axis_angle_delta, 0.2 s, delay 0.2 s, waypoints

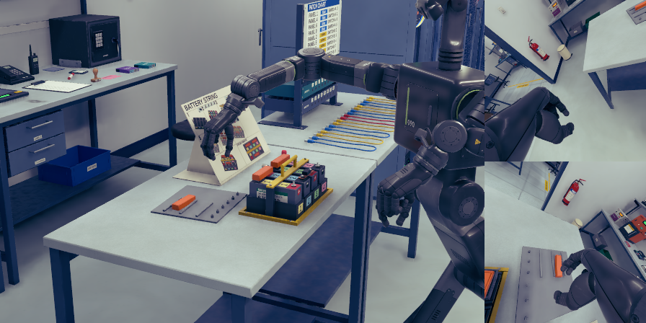R 553 -343 159, 1 0 -100, 96 28 1, 40, tips 15 19 125, 24 74 126, 7 75 125, -10 40 66, -21 39 59. L 366 371 201, 0 0 -100, -99 17 0, 6, tips 16 -32 124, 16 -62 126, 6 -43 74, -10 -40 66, -22 -39 59. Base. Camera 1124 1567 792, -30 -90 -31, -95 32 0

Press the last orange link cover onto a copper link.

right position: 9.3 0.6 -0.4; rotation: 0.00 0.01 -1.00 51.6; gripper: 4.1; thumb: 0.0 -0.1 0.0; index: 0.0 0.0 0.0; middle: 0.0 0.0 0.0; ring: 0.0 0.0 0.0; little: 0.0 0.0 0.0
left position: 0.1 0.0 0.0; rotation: -0.82 0.57 -0.09 0.1; gripper: 0.5; thumb: 0.0 0.0 0.0; index: 0.0 0.0 0.0; middle: 0.0 0.0 0.0; ring: 0.0 0.0 0.0; little: 0.0 0.0 -0.1
base: 0.0 0.0 0.0
